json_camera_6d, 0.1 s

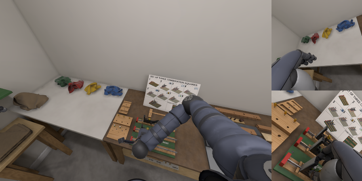R 38 318 650, 3 69 73, 27 -71 66, 9, tips 16 30 124, 15 64 126, 7 43 72, -10 42 62, -21 39 58. L -437 102 285, 0 74 68, 24 66 -71, 96, tips 15 12 123, 21 -106 124, 4 -106 125, -13 -107 122, -28 -104 102. Base. Camera 746, 0 -74 -68
{"right": {"position": [0.038, 0.318, 0.650], "rotation": [-0.964, -0.174, 0.202, 0.265, -0.705, 0.657], "gripper": 0.009, "thumb": [0.016, 0.030, 0.124], "index": [0.015, 0.064, 0.126], "middle": [0.007, 0.043, 0.072], "ring": [-0.010, 0.042, 0.062], "little": [-0.021, 0.039, 0.058]}, "left": {"position": [-0.437, 0.102, 0.285], "rotation": [0.971, -0.163, 0.175, 0.239, 0.657, -0.715], "gripper": 0.096, "thumb": [0.015, 0.012, 0.123], "index": [0.021, -0.106, 0.124], "middle": [0.004, -0.106, 0.125], "ring": [-0.013, -0.107, 0.122], "little": [-0.028, -0.104, 0.102]}, "base": [0.000, 0.000, 0.000]}

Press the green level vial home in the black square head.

{"right": {"position": [0.038, 0.311, 0.642], "rotation": [-0.964, -0.174, 0.202, 0.266, -0.705, 0.657], "gripper": 0.009, "thumb": [0.016, 0.030, 0.124], "index": [0.015, 0.064, 0.126], "middle": [0.006, 0.043, 0.074], "ring": [-0.010, 0.042, 0.064], "little": [-0.021, 0.039, 0.060]}, "left": {"position": [-0.437, 0.102, 0.285], "rotation": [0.971, -0.163, 0.175, 0.239, 0.657, -0.715], "gripper": 0.096, "thumb": [0.015, 0.012, 0.123], "index": [0.021, -0.106, 0.124], "middle": [0.004, -0.106, 0.125], "ring": [-0.013, -0.107, 0.122], "little": [-0.028, -0.104, 0.102]}, "base": [0.000, 0.000, 0.000]}
